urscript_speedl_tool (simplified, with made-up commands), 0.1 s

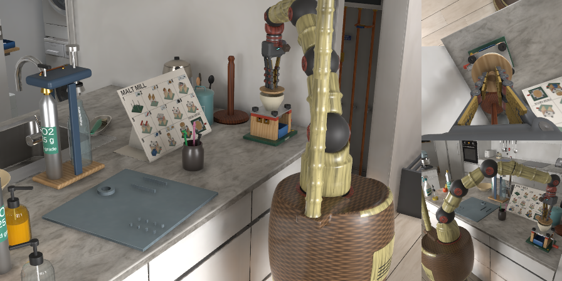R 255 755 2579, 0 100 0, -82 0 -58, 18. Base. Camera 990, 0 36 93, 100 0 0

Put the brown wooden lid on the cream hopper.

speedl(in_tool([0.002, 0.005, 0.021, 0.00, 0.00, 0.00]), a=5)
rq_move(232)
set_base([0.000, 0.000, 0.00])
